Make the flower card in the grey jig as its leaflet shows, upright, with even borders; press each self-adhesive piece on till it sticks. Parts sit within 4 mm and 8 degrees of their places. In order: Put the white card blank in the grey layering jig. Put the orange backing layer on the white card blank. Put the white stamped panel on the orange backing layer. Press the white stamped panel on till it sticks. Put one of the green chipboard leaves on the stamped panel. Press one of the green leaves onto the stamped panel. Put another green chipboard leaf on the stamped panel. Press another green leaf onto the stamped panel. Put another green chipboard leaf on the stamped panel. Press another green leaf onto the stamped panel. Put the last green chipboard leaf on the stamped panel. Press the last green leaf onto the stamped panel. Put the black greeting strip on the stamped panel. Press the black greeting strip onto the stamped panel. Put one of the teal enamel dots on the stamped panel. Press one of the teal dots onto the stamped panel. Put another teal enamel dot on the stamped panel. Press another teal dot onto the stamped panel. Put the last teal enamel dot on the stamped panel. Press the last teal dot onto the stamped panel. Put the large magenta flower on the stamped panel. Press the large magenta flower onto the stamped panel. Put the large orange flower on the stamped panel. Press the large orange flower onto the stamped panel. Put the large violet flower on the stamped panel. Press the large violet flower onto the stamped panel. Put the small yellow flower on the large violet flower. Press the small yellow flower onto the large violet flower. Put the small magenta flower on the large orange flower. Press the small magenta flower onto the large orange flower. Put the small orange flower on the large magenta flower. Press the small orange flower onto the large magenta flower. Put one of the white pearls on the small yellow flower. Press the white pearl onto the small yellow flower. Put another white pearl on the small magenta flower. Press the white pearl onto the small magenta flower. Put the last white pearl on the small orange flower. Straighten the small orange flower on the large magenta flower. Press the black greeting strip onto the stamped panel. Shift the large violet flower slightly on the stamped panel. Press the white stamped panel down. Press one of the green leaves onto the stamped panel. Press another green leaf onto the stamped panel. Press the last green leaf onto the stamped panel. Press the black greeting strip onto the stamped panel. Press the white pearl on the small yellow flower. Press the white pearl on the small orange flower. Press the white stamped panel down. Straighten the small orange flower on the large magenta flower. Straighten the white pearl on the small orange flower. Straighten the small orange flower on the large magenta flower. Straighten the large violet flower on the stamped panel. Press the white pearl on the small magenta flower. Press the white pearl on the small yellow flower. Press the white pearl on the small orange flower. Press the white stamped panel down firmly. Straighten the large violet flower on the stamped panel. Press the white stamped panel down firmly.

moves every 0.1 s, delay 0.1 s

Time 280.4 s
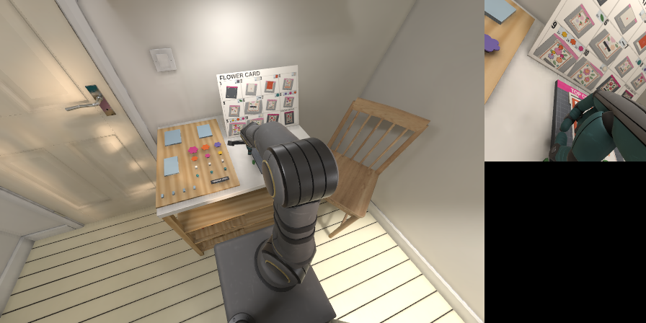C550 R512632380499600498516502599000t515529589i517543590m506537554e520546286 E482550

R550512531502488499500t500504501i499500502m499499508
hold
Rt500505500
Rt500504501m500501502
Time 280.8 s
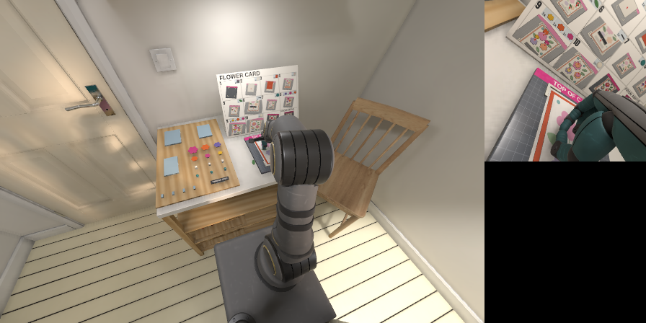C550 R528636387500600500503500600000t515532590i516543592m505536561e526549293 E482550

R502500501t500504500
Rt500500499i500498499
Rt500502498i501496498m500500498
Rm500500497
R496498498t500501499i500498498m500500498
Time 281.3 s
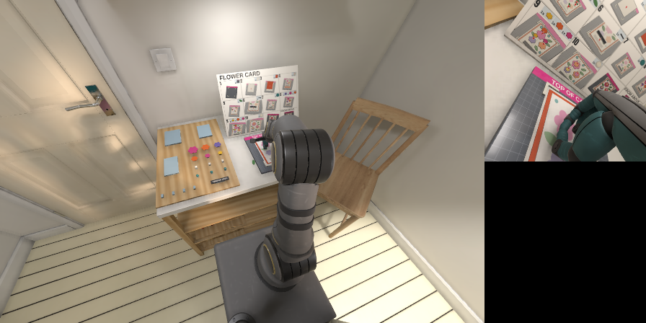C550 R527635390500600500503500600000t515533590i516543592m505537562e524548296 E482550

R486493492500498500500t500494501i499507500
R478491484500494500500t499485501i498518500m500500502
R476494475500489500500t499481501i497522500
R477499468500484500500t499485500
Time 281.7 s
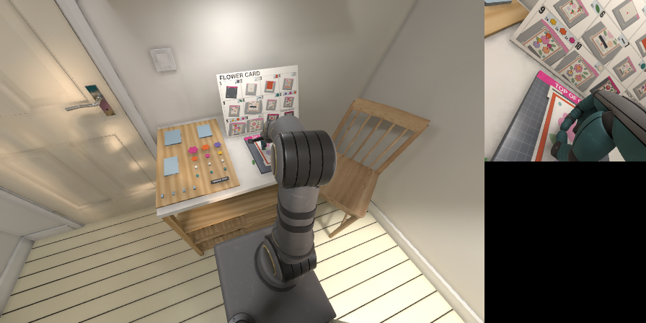C550 R526634385500600500501500600001t514528591i515549592m505537560e526548291 E482550

R478503464500481500500m500500501
R480507464499480500500
R484513470499483500500i500501500
R489516478499488500500
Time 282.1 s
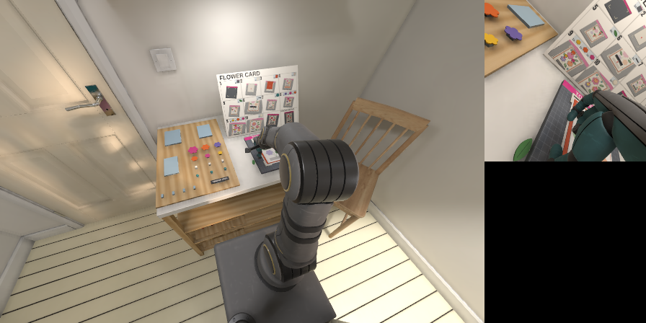C550 R516634377500600500482500598024t513514591i513565591m505537562e527545286 E482550

R494513488
hold
hold
hold
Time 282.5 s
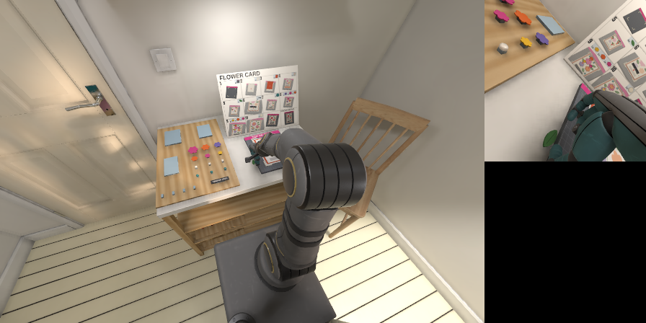C550 R514638372500600500472500596025t513514591i513565591m505537562e527545284 E482550

hold
hold
R500507500
R500513500
R500515500
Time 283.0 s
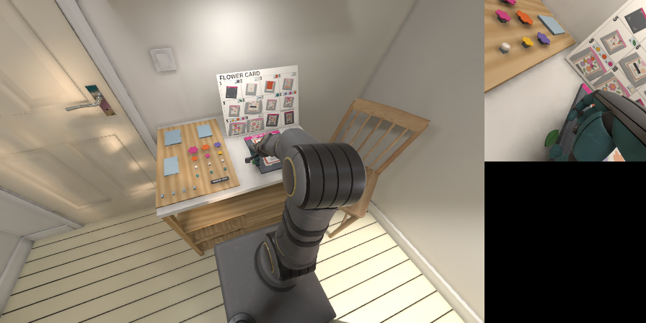C550 R514639371500600500472500596025t513514591i513565591m505537562e527545285 E482550

R500513500
R500509500
hold
hold
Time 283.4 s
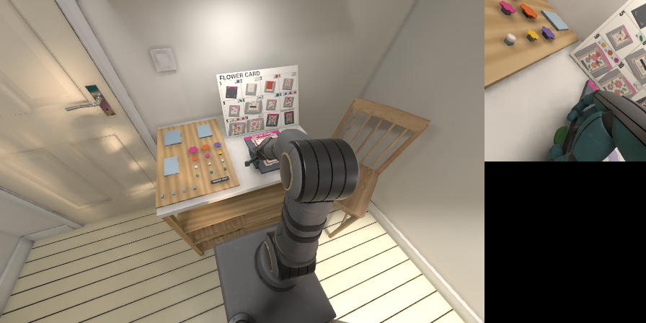C550 R513643371500600500472500596025t513514591i513565591m505537562e527546287 E482550

Rt500503500i500497500
Rt500505499i500495500
hold
Ri501495501
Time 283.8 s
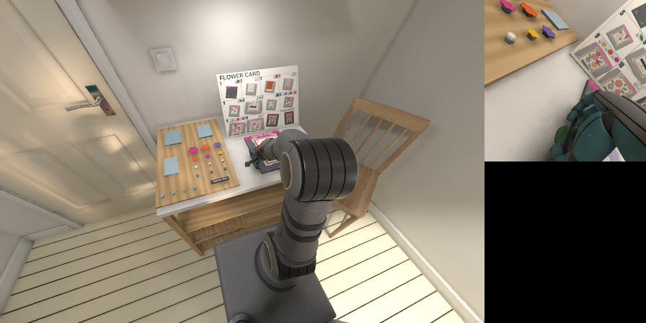C550 R514643371500600500472500596022t513516591i513564591m505537562e527546288 E482550

Rt500501500i500495500
Rt500501500
Rt501502500i501495500
Rt501503500i501495500
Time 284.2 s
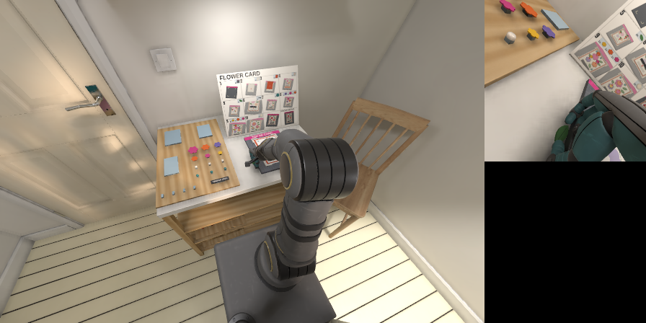C550 R514643371500600500472500596016t513518590i514559591m505537562e527546288 E482550

Rt501504500
Ri500496501
Rt500503501i500496501
Rt500503500i500496500
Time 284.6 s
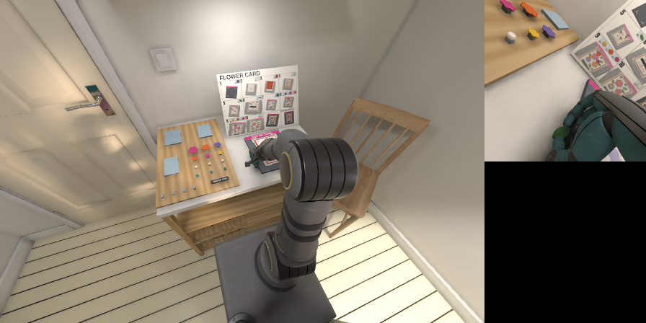C550 R514643371500600500472500596010t514522590i515553591m505537562e527546288 E482550

Rt500503500i500495500
Rt500504500i500495500
Rt500502500i500498500
Rt500501499i500499499
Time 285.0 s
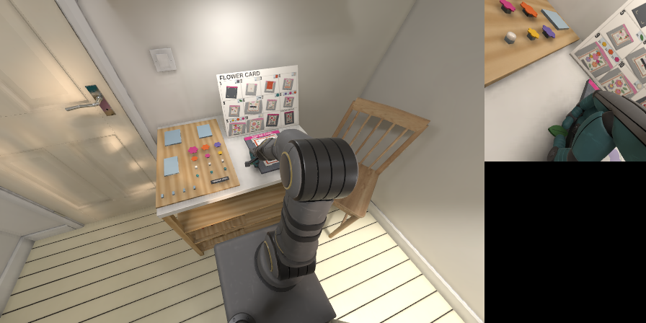C550 R514643371500600500472500596005t515525591i515549591m505537562e527546288 E482550

Rt500502498i500498498m500500497
Rt501503498i501496498
hold
Ri500497499m500500497
Rt500502499
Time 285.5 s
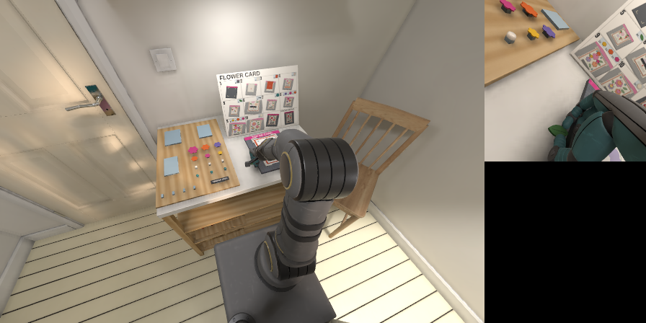C550 R514643371500600500472500596005t515525590i515549591m505537559e527546288 E482550

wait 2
Rt500501500i500498500
Rt501500500i500499500
Rt500499500i500501500
Rt500498500i500502500
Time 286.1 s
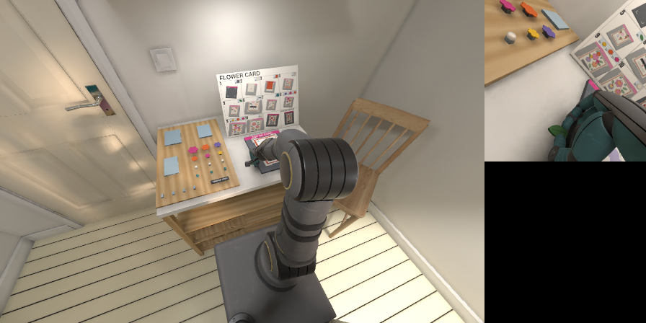C550 R514643371500600500472500596005t515525591i515549591m505537557e527546288 E482550

Rt500497500i500503500
Rt500496500i500504500
Rt499494501i498509500m500500502
Ri498509500m500500504
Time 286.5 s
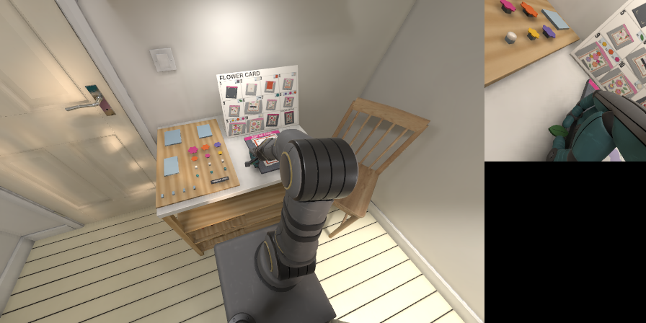C550 R514643371500600500472500596008t515523590i515551591m505537557e527546288 E482550

Rt499496500i498508500m500500504
Ri499505501m500500503
R500500500500497500500t500501500i500501501m500500502
R499498500500492500500i500499500m500500501
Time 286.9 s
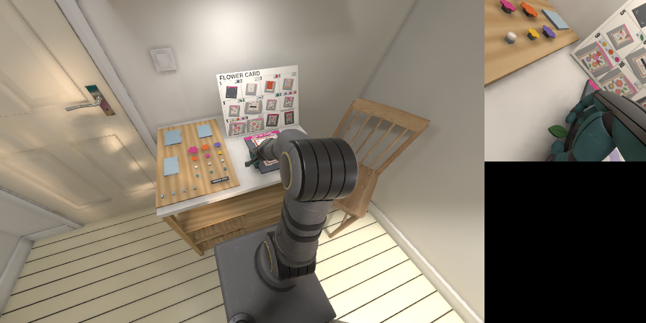C550 R514643371500600500472500596018t514518590i514560591m505536561e527546288 E482550

R498497500500486500500t500504499i500497499m500500498
R498497501500481500500
R498498500500478500500m500500497
R498499500500476501500t500502500i500498500m500500497
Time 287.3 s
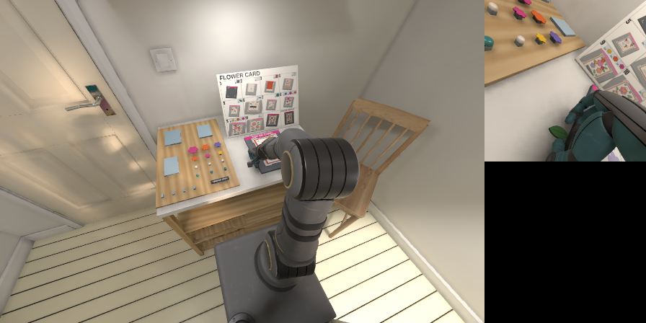C550 R513643371500600500461500592014t514520590i514558590m505536560e528546288 E482550

R499499500500475501500
R499499501500475501500t499502500m500500497
R500499501500479500500t498500500i500501501m500500504
Rt496499500m500500505
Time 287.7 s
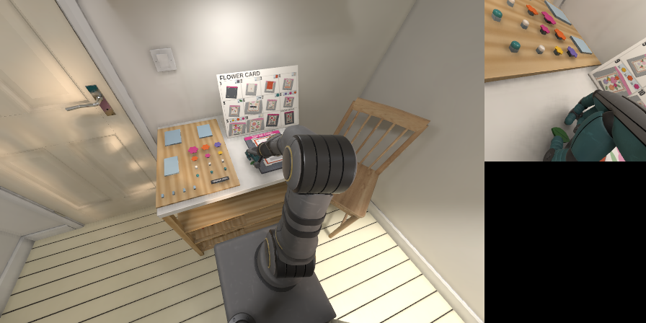C550 R512643371500600500441500581012t517521590i514556590m505537558e529547291 E482550

hold
R502501502500497500500
hold
Rt494499501
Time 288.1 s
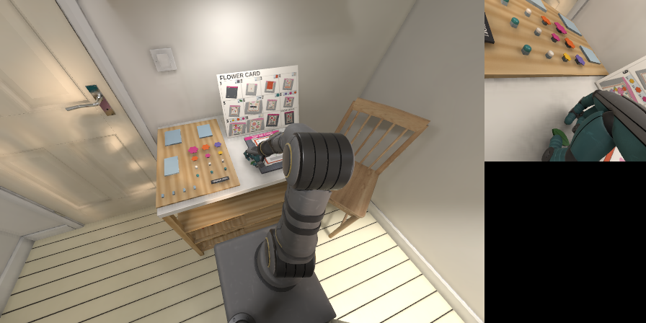C550 R511642370500600500430500572013t518521590i514557591m505536562e529547293 E482550

Rt493499501
R503502502t492499500
R503504502
Rt495505500i500495500
R504505502t496504500
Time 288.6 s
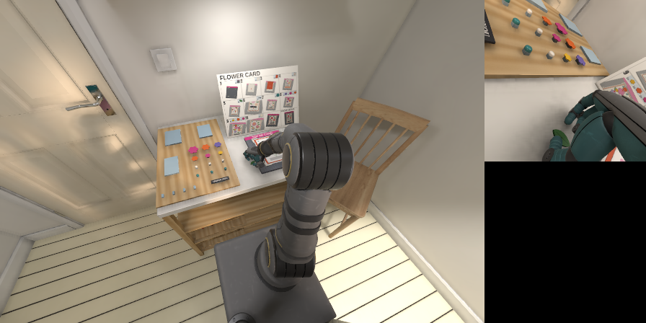C550 R511642371500600500430500571014t518521590i514557591m505537562e529547293 E482550

Rt497504500
Rt497504499i501495500
Rt496504499i500495500
Rt496504500i501495500
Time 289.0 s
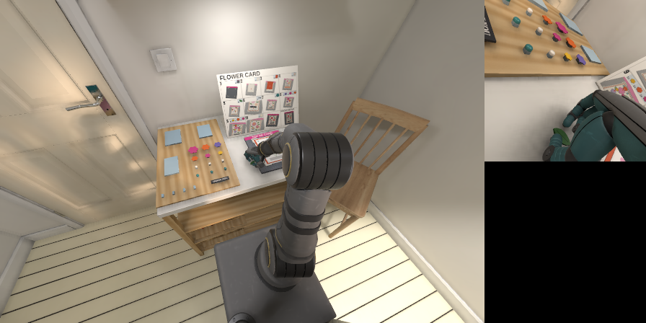C550 R509644370501600499429501571008t519523590i515551592m505537562e528548293 E482550

Rt496504500i501495500
Ri501495500
Rt496503500i501495500
Rt496500499i500499499
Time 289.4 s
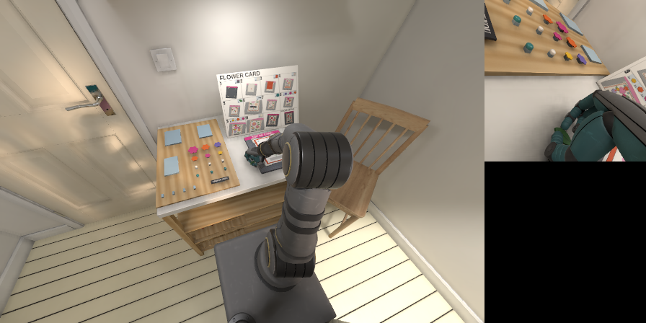C550 R511643370500600500430500571003t519526591i516547592m505537562e529547293 E482550

Rt496503498i500497498m500500498
R503501502500499500500m500500497
Rt496504498i500496498
Rm500500497
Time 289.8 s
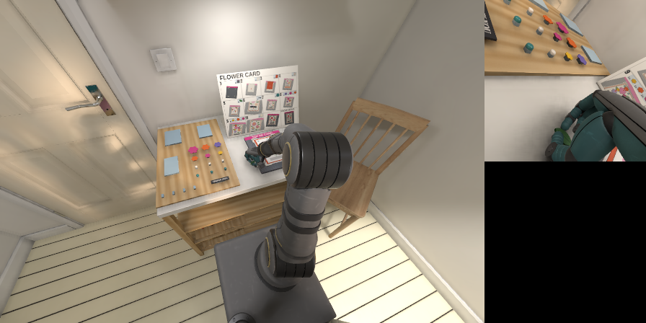C550 R511643370500600500429500571003t519526590i516547592m505537560e529547294 E482550

Rm500500497
hold
hold
R503498502m500500497
R503494502
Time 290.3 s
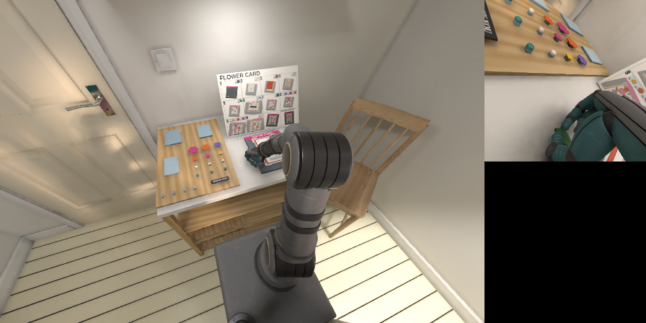C550 R511643370500600500429500570003t519526590i515547592m505537557e529547294 E482550

R503491502
R503489502
R503484503500502500500
R504481505500505500500
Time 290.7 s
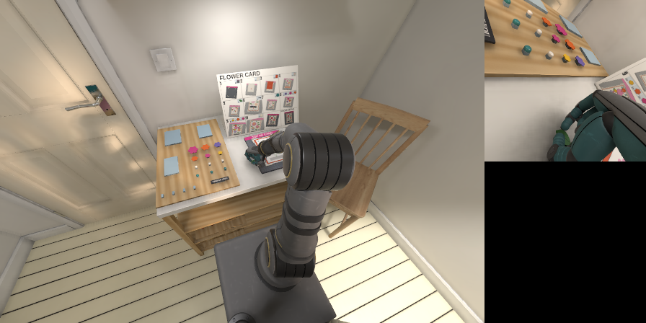C550 R512641371500600500429500570003t516526590i515547592m505537554e529547292 E482550

R507482509500511500500t501504499m500501500
R511487513500516500500t500502499i500497499m500501501
R513493517500521500500t500501500i500499500m500500502
R515496519500523500500t499501501i500500501m500499508
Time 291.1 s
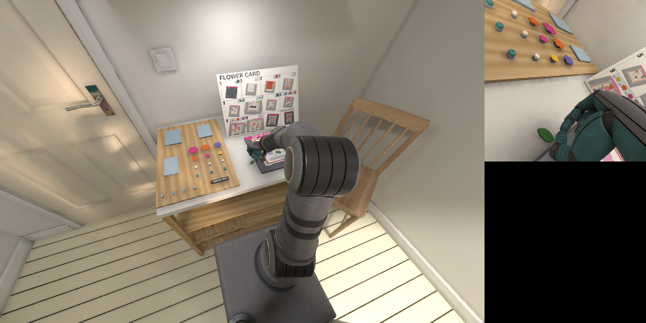C550 R514636373500600500436500577000t515529589i516543590m506537554e529546289 E482550

R516497520500524500500t499504501i500499501
R516497520500524500500t500504501
R515497520500524500500t500505501
R515498519501523500500t500504500
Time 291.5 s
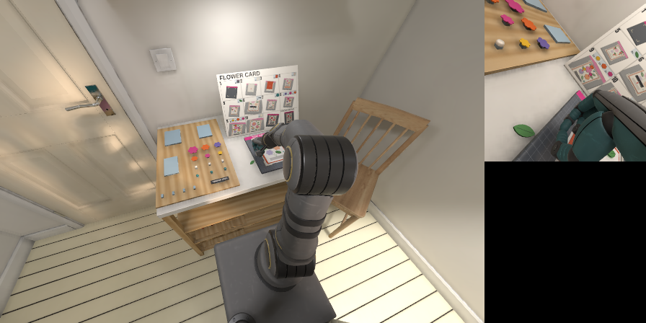C550 R518635379500600500457501590000t514532590i516543591m506536562e528546290 E482550

R510498513501516500500t500500499
Rt501502498i501497498m500500499
R502499503500504500500m500500498
Rm500500497
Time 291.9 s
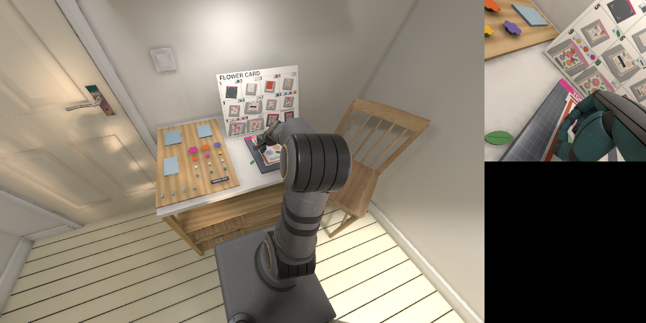C550 R522634383500600500476500597000t514533590i516543592m506536562e527547292 E482550

Rt500502499i500497499
Rm500500498
Rm500500498
R499500500
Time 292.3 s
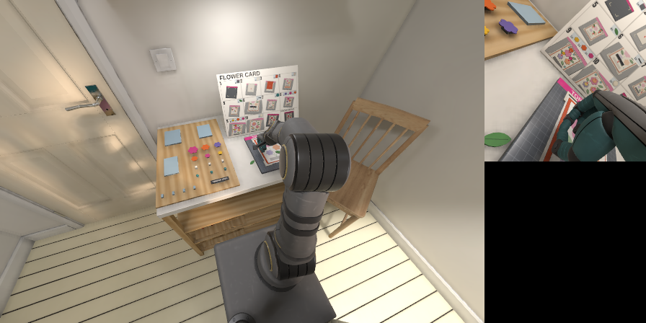C550 R522634383500600500477500597000t515533590i516542591m506536559e527547292 E482550

R492498494500498500500t500499500i500502500m500501500
R483497487500496500500t500492500i499510500m500500502
R478499479500492500500t500488500i498516500
R477504473500489500500t500487502i498515500
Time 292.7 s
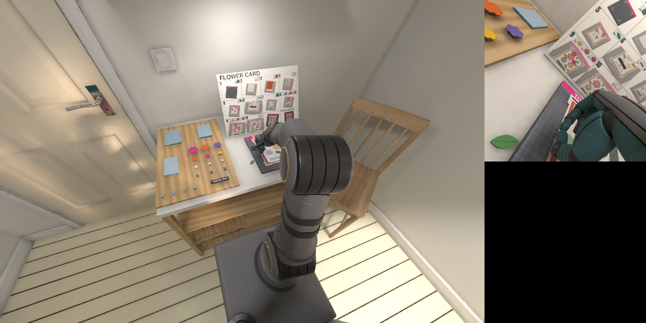C550 R521634379500600500475500597000t514530590i516547591m506537559e529547288 E482550

R481510473500489500500m500500503
R485516477500490500500t499496500
R490520484500493500500
R495521492
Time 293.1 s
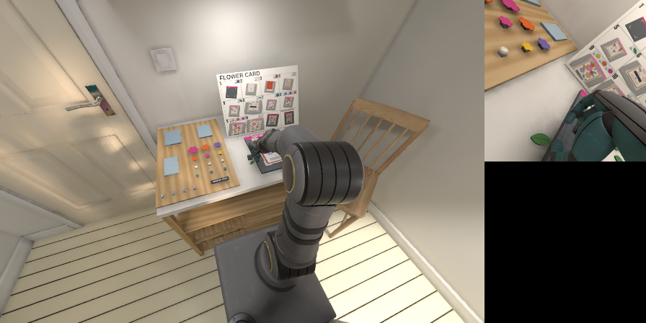C550 R513637373500600500464500593016t514519591i514559592m506536562e528545286 E482550

R498519497
R500515499
R500510500
hold
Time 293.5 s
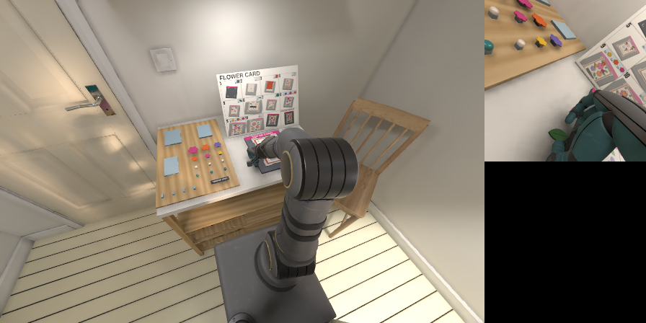C550 R512642372500600500462500592016t514519590i514560592m506536562e527546288 E482550

hold
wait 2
Rt500502500i500498500
Rt501505500i501495500
hold
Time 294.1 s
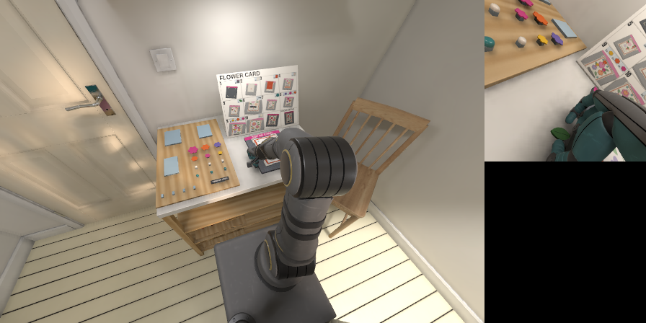C550 R512643372500600500462500592016t514519590i514559591m506536562e527546289 E482550

Ri501496501
Ri500496501
Rt500501500i500496501
Rt500502500i500495500
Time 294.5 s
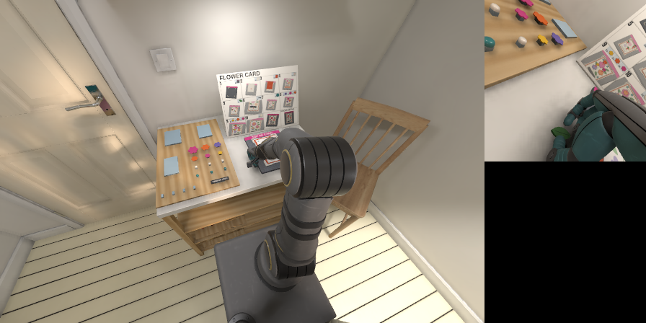C550 R512643372500600500462500592008t514524590i515554591m506536562e527546289 E482550

Rt500503500i500495500
Rt500503500i500495500
Rt500499500i500500501
Rt500501499i500498499m500500499
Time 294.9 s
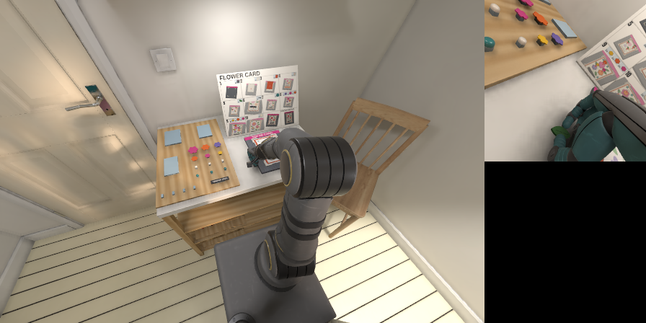C550 R512643372500600500462500592005t514526591i515550592m506536562e527546289 E482550

R501501500t500502498m500500497
Ri501497499
R498500499499505500500t501503499m500500497
R494500498499512500500m500500497
R491500496500516500500
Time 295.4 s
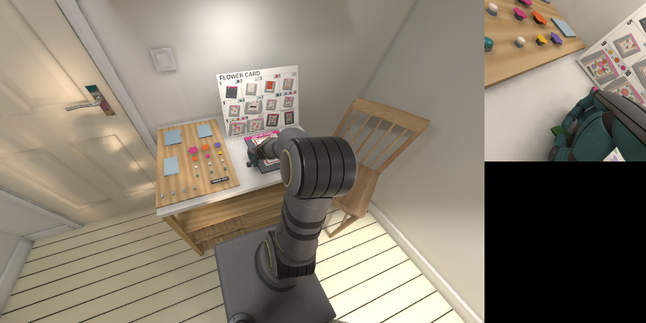C550 R512643372500600500463500593004t514526590i516550591m506536559e527546289 E482550

R489501496500518500500m500500498
R489501497500519500500t501502500m500501498
R489500497501518500500
R491499499501515500500m500500499
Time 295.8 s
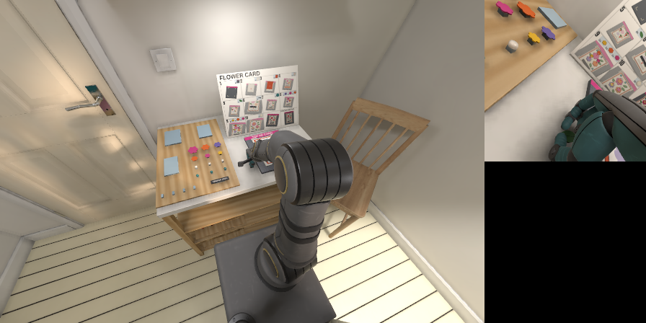C550 R509644370500600499483501598002t515527590i516547590m506537556e525546287 E482550

R494499500501510500500t500499500i500502501m500499501
Rt499498500i499503501
R499499501t499496500i499507501m500500502
Rt499495500i499507500
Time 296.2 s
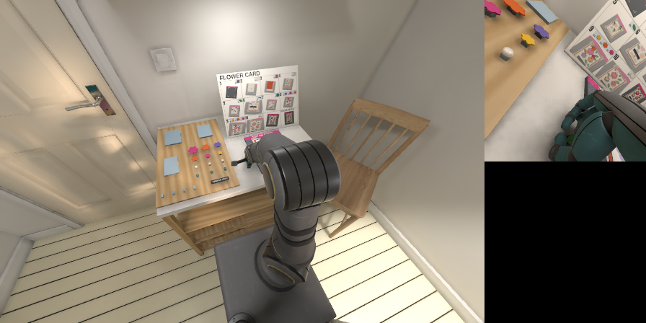C550 R507643370500600500494500600003t515527590i516549591m506536557e520546285 E482550

Rt500494500i500507500m500500501
Ri500505500m500500503
Ri499503500m500500503
R500497501t500500501i499502500m500500503
